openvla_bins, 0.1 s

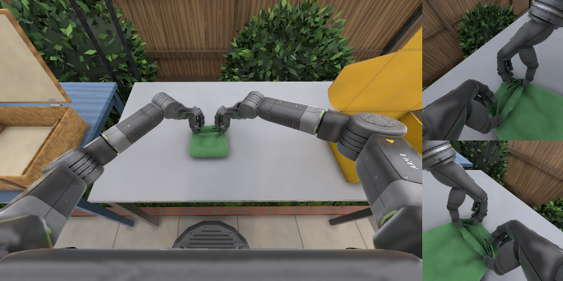R 41 -57 748, -21 68 70, -41 -71 57, 30, tips 15 24 124, 21 69 125, 4 69 125, -13 70 121, -28 72 109. L -55 -56 749, 21 68 70, -40 71 -57, 30, tips 15 -25 125, 21 -69 125, 4 -69 126, -12 -69 122, -27 -71 109. Base. Head 0 54. Camera 631, 0 -57 -82

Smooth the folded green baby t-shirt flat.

128 126 129 136 128 128 69 128 132 128 128 126 128 128 127 128 128 126 128 128 126 128 128 127 129 136 128 128 78 128 128 128 128 128 128 128 128 128 128 128 128 128 128 128 128 128 128 128 128
